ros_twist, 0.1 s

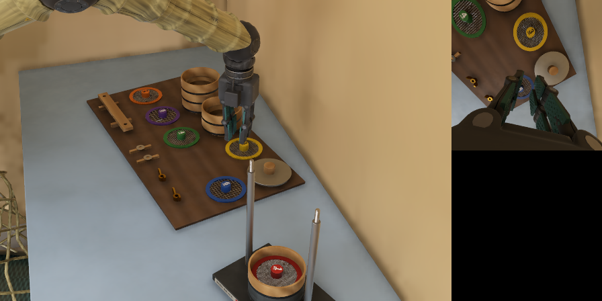R 793 -80 139, -1 1 -100, 90 -43 -1, 24. Base. Camera 693 -1276 942, 5 81 -58, 100 -6 0

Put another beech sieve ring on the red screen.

twist: {linear: {x: -0.083, y: 0.229, z: -0.002}, angular: {x: 0.01, y: -0.04, z: 0.30}}
gripper: {position: 0.024}
cmd_vel: {linear: {x: 0.000, y: 0.000}, angular: {z: 0.00}}
